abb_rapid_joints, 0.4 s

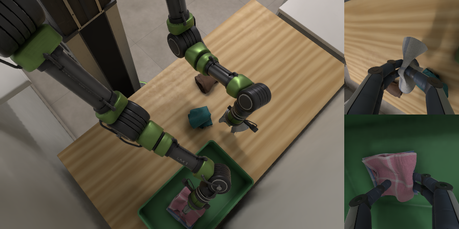R joints -11 31 48 -47 -92 -71, 627 -217 830, 2 -16 -99, 6 99 -16, 43, tips 0 -31 145, 12 29 147, -12 29 147. L joints -12 16 94 15 -108 99, 550 152 941, 6 43 -90, -12 -89 -43, 0, tips 0 11 144, 12 -3 146, -12 -3 147. Torso joints 703. Base. Camera 526 -238 1750, -21 25 -94, 75 66 1
T_ROB_R: MoveAbsJ [-11.3,30.7,48.5,-47.4,-92.4,-70.7], vmax, fine, tool0;
T_ROB_R: g_MoveTo 43.1;
T_ROB_R: Set_thumb [0.0,-31.0,145.5];
T_ROB_R: Set_index [11.5,29.5,146.9];
T_ROB_R: Set_middle [-11.5,28.9,146.7];
T_ROB_L: MoveAbsJ [-12.4,15.7,94.2,14.9,-107.8,99.2], vmax, fine, tool0;
T_ROB_L: g_MoveTo 0.0;
T_ROB_L: Set_thumb [0.0,11.1,144.3];
T_ROB_L: Set_index [11.5,-2.7,146.1];
T_ROB_L: Set_middle [-11.5,-2.8,146.9];
Set_torso [703.0];
Set_base [0.0,0.0,0.0];

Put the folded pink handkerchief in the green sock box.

T_ROB_R: MoveAbsJ [-12.1,31.4,47.2,-47.2,-92.5,-69.7], vmax, fine, tool0;
T_ROB_R: g_MoveTo 44.2;
T_ROB_R: Set_thumb [0.0,-32.0,145.1];
T_ROB_R: Set_index [11.5,30.1,146.9];
T_ROB_R: Set_middle [-11.5,29.9,146.5];
T_ROB_L: Set_thumb [0.0,-12.1,131.9];
T_ROB_L: Set_index [11.5,15.0,135.6];
T_ROB_L: Set_middle [-11.5,17.1,135.8];
Set_base [-0.1,0.1,0.0];
